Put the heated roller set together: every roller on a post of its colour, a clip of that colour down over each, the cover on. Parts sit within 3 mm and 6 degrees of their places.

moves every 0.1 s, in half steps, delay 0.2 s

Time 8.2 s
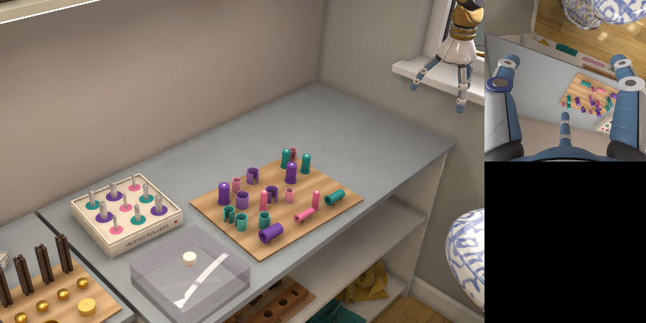C535 R634659559500600500418500443142t500418647i571541647m429541647e679592490

hold
R500494500
R500482500e500482500
R500466500e500464500
R500454500e500454500
R500446500e500456500
R500448500e500458500
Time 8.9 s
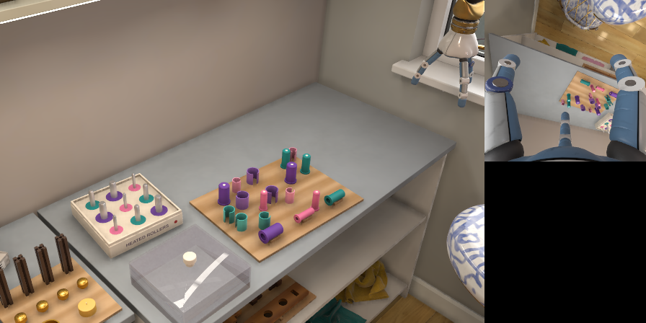C535 R634653559500600500418500443142t500418647i571541647m429541647e679586490

R500458500e500458500
R500460500e500458500
R500460500e500458500
R500462500e500460500
R500472500e500458500
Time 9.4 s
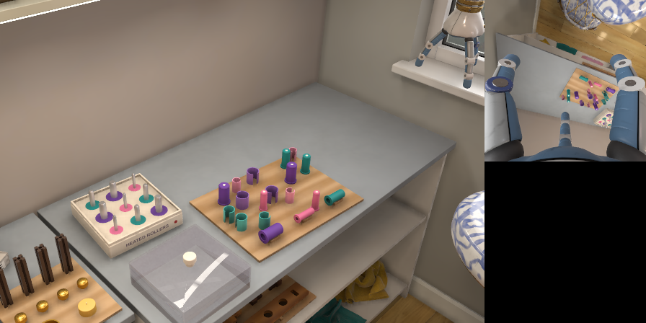C535 R634642559500600500418500443142t500418647i571541647m429541647e679577490

R500486500
hold
hold
hold
hold
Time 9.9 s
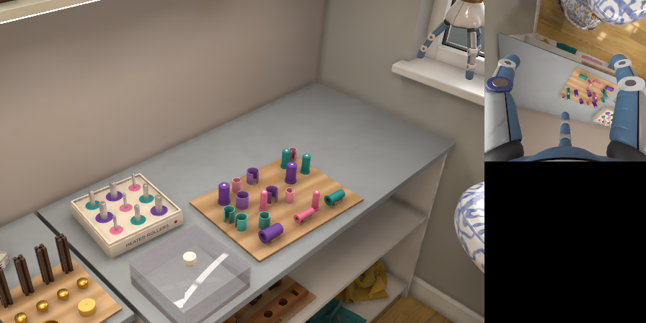C535 R634637559500600500418500443142t500418647i571541647m429541647e679569490

hold
B502503501
B505510502
B508517503
B511524504
R500500500 B515530505
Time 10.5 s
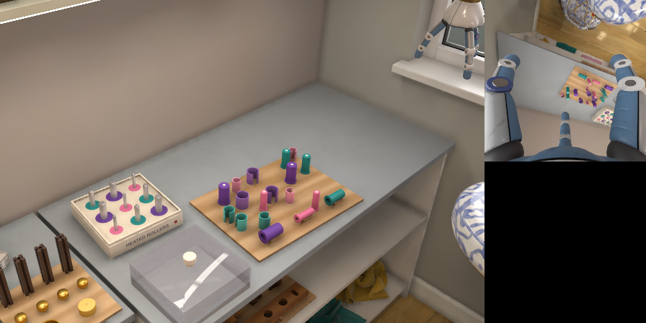C535 R631637558500600500418500442142t500418647i571541647m429541647e677570490

B518537506
B520542507
B523548509
B525553510
B527557510
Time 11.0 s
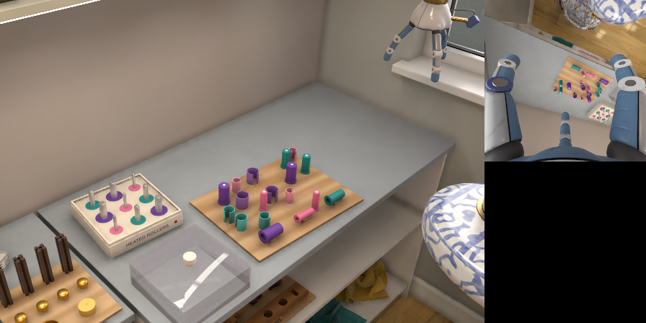C535 R606637553500600500420500440142t500418647i571541647m429541647e652570485

B529559510
B530562511
B531565512
B531566512
B532566511
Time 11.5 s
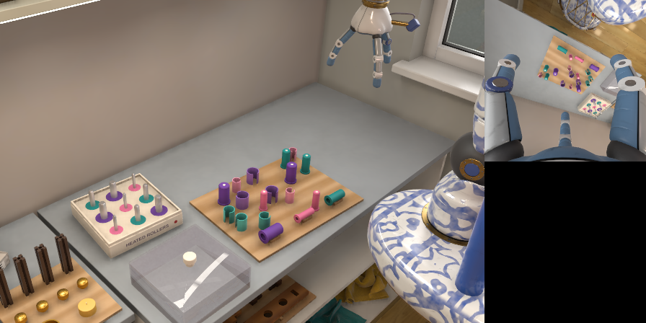C535 R572637545500600500422500437142t500418647i571541647m429541647e625570479

B531565511
B531565511
B530562511
B529559511
B527556510
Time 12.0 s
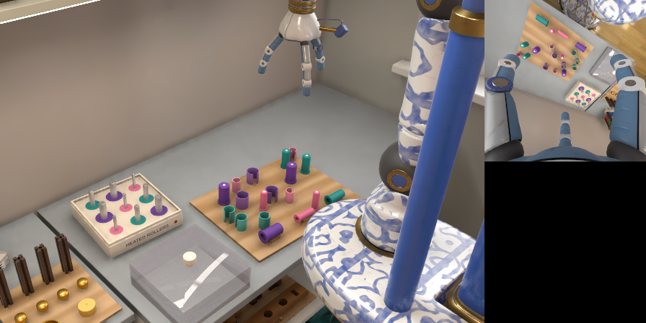C535 R527637531500600500425500434142t500418647i571541647m429541647e579570468

B525553509
B523548508
B520542508
B517536507
B514529505
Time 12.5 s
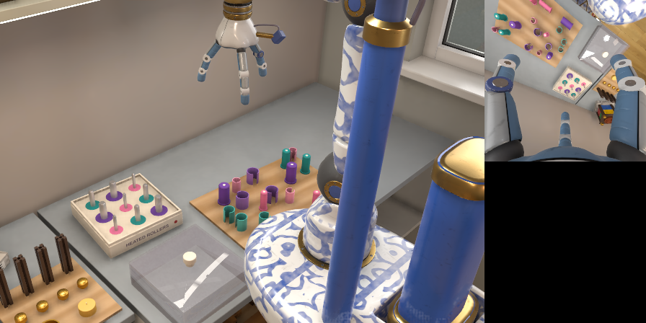C535 R495637521500600500427500431142t500418647i571541647m429541647e550570459

B511523504
B508517503
B505510502
hold
hold
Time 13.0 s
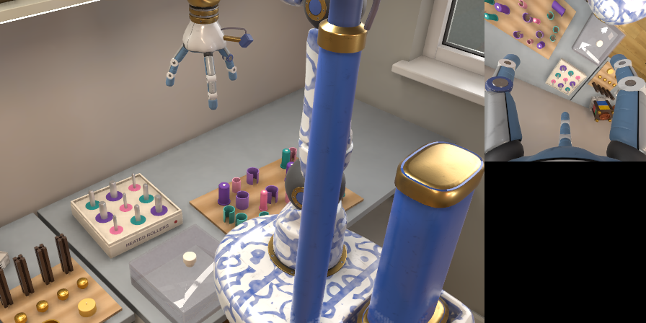C535 R483637516500600500428500430142t500418647i571541647m429541647e539570455

hold
hold
hold
hold
R518516508t500502500i499499500m501499500
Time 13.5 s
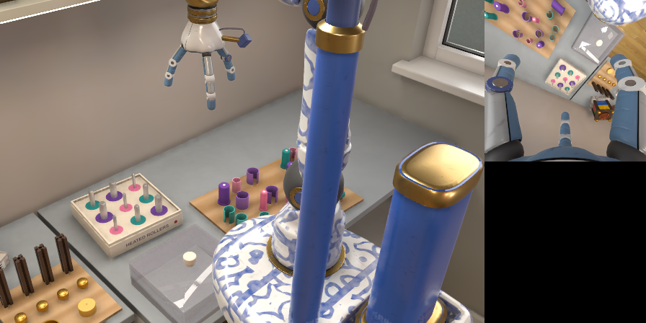C535 R482637516500600500428500430142t500418647i571541647m429541647e538570455

R537538515501500497500t500507500i494497500m506497500
R561560524501502495500t500512500i490494500m510494500
R577576531503504489500t500511500i490495500m510495500
R587584537504506486500t500509500i491495500m509495500
R590588538504506486500t500506500i491495500m509495500
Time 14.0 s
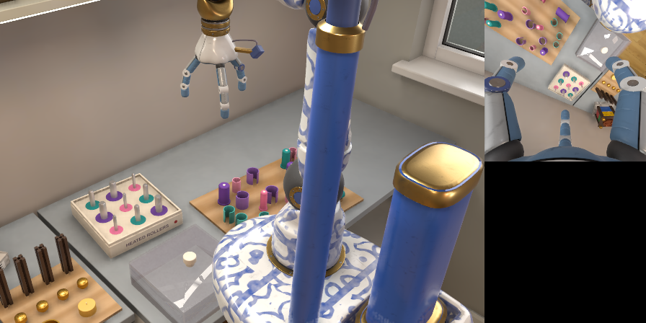C535 R494649521504600500427503432126t500429647i561536647m439536647e539570455

R589588536505506488500t500505500i491494500m509494500
R590588535504506491500t500505500i491495500m509495500
R590588538504506495500t500506500i491495500m509495500
R591588539503506498500t500507500i491495500m509495500
R592588538501506502500t500508500i490494500m510494500
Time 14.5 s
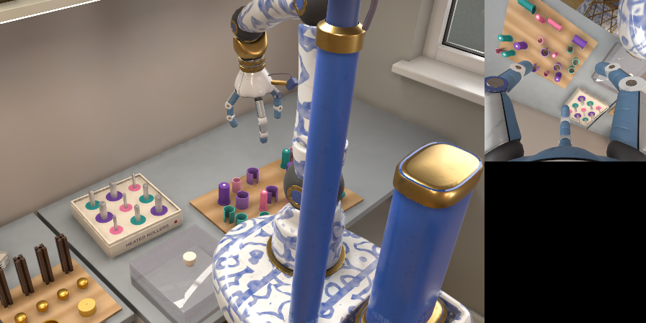C535 R516670530513599502424511435103t500437647i550529647m450529647e535570459

R592588538501506506500t500508500i490494500m510494500
R592588538501506509500t500508500i490494500m510494500
R593586540500506512500t500508500i490494500m510494500
R591584539500506512500t500508500i489494500m511494500
R584582536500506512500t500511500i489493500m511493500
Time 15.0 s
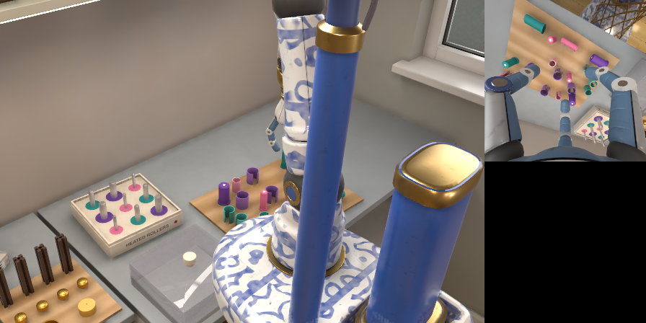C535 R541694540507600500421506440074t500449647i536521647m464521647e526574477

R562570526t500512499i489493499m511493499
R539554519502502503500t500513499i495497499m505497499
R517530509t500513500i495497500m505497500
Rt500512500
R500500500t500502500i496498499m504498499
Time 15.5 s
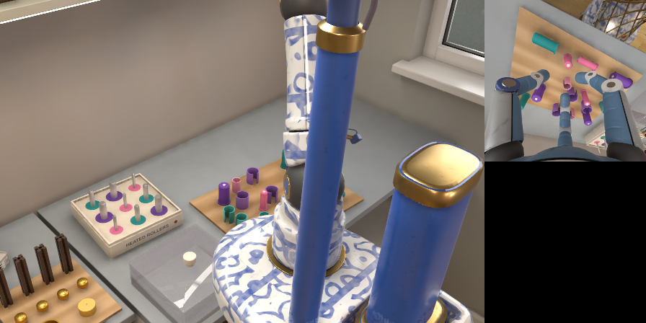C535 R557713547500600499418500443041t500467646i523513646m477513646e533586501

Rt500513495i481489491m520489491
Rt500504500i499500500m501500500
Rt500511497i489494495m511494495
R500506496t500498502i509505504m491505504
R502520487e515502505
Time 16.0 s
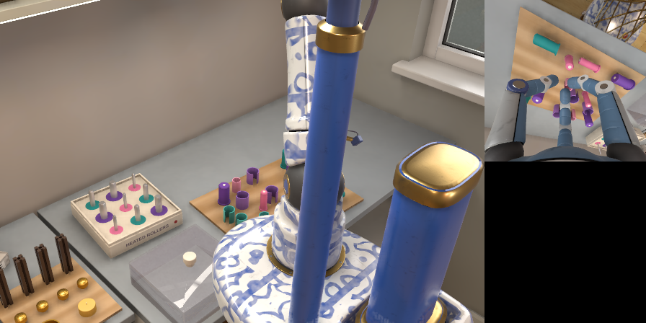C535 R557713547500600500418500443018t500479645i514508644m487508644e533586501

R503532485e525506511
R503536489t500498501e528512516
R500538493e527516519
R501536497e526516520
R500534500e521518520
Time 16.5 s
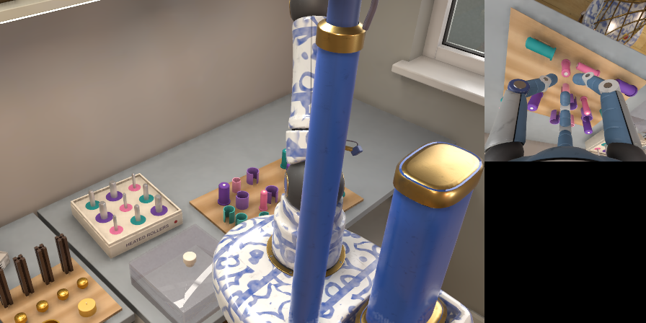C535 R558721544500600500418500443029t500477646i520511646m481511647e539588504

R500536500e520520523
R500536500t500505500i496498500m504498500
R500530500
R500520500i496498500m504497500
R500508500t500505500i496498500m505497500
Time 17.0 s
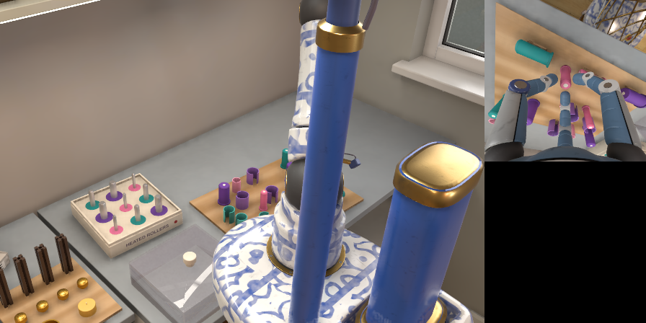C535 R558730544500600500418500443026t500479646i519511647m482511647e543592509

Rt500504500i496498500
R500500500500498500500t500504499i494497498m505497498
Rt500509496i488493493m512493493
Rt500514492i481489488m519489488
R499488498t500514492
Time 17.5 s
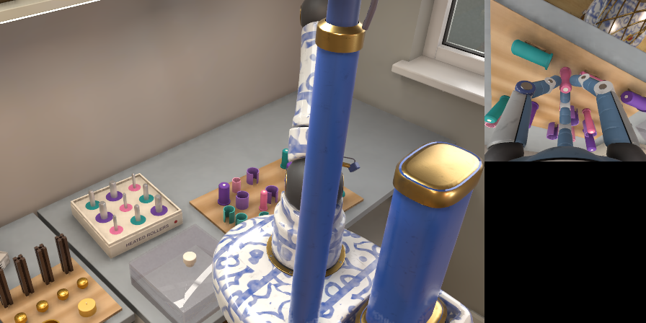C535 R558731544500600500419500442015t500485646i514508646m487507646e544594511

R501466497
R488446495i482490489m518490489
R467436496
R439438494
R409446491
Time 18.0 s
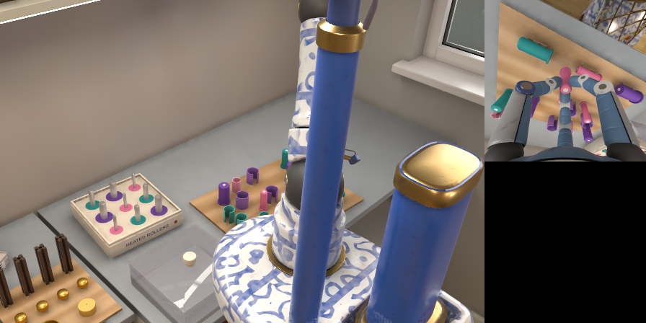C535 R555721543500600500419500442013t500486645i513507646m488507646e540588504

R389456489
R379466488
R377476489
R377482489
R376484490e445500474
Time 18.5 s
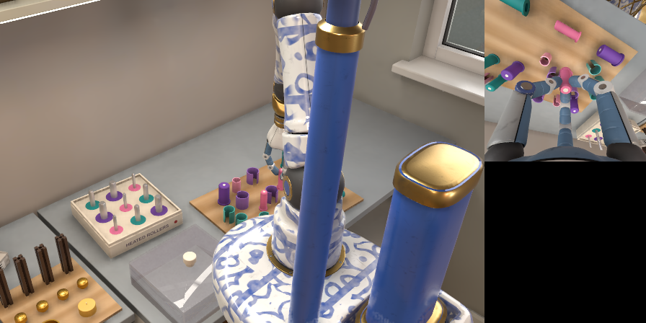C535 R526710540501600500419501442013t500486645i513507646m488507646e525581492

R375484488e446502476
R375484488e450504478
R377484489e453508484
R376484490e452512486
R375484488e451514487
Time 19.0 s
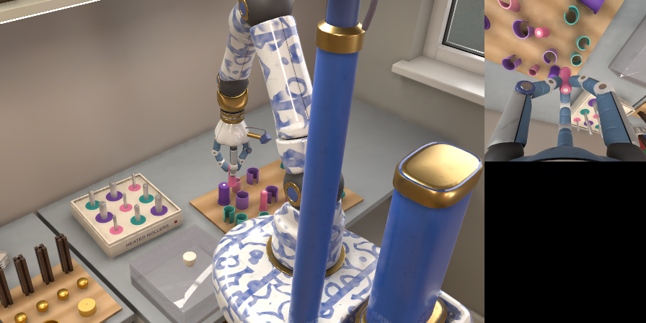C535 R493706537501600500419501442013t500486645i513507646m488507646e511582486

R377486489e450518490
R376486490e448522491
R376484490
R375484488
R377486489501502502500
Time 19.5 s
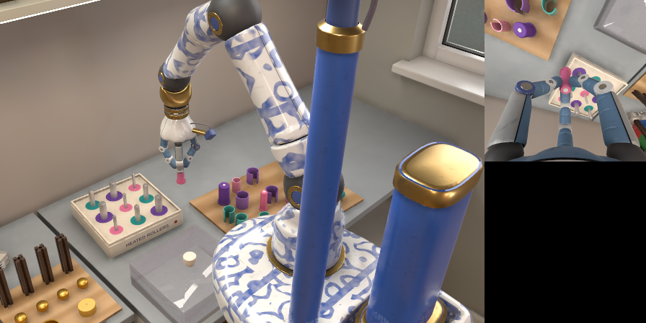C535 R459702534501600500419501442013t500486645i513507646m488507646e497587483

R380490489
R400498492
R430508495
R461510497m517489489
hold
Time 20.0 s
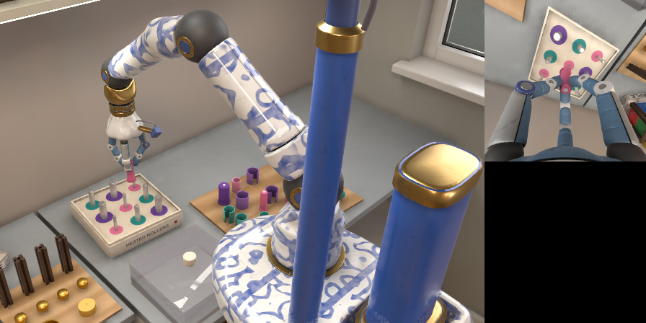C535 R432701531501600500418501443013t500486645i513507646m488507646e485596482

R497500499
hold
hold
R498520501
R496542500501500502500
